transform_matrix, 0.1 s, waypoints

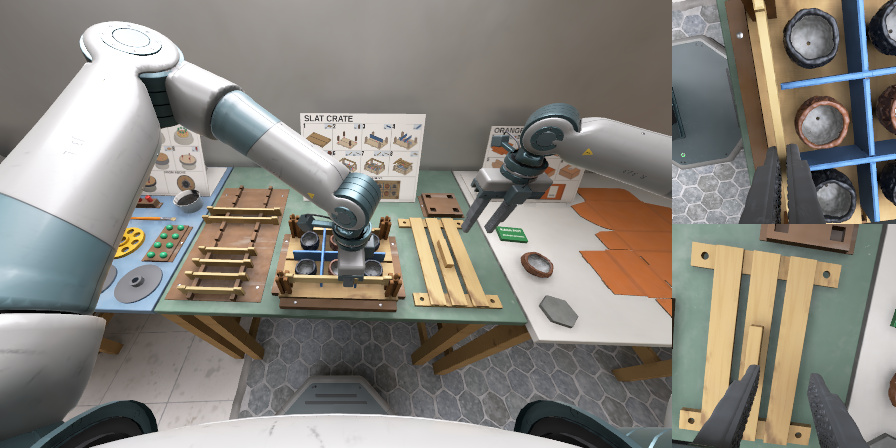R 511 -371 139, 0 0 -100, -3 -100 0, 50. L 389 -31 85, 0 -1 -100, 100 -3 0, 7. Base. Head 0 49. Camera 133 -2 583, 66 0 -75, 0 -100 0
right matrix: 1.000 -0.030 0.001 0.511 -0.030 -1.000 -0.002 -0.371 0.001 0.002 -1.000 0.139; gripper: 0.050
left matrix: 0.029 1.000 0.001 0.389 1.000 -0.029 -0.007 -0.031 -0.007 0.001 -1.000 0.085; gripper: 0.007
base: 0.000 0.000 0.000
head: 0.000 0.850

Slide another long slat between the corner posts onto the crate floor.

right matrix: 0.999 -0.045 0.004 0.511 -0.045 -0.999 -0.002 -0.371 0.005 0.001 -1.000 0.139
left matrix: 0.032 0.999 -0.002 0.389 0.999 -0.032 0.011 -0.031 0.011 -0.002 -1.000 0.066; gripper: 0.000
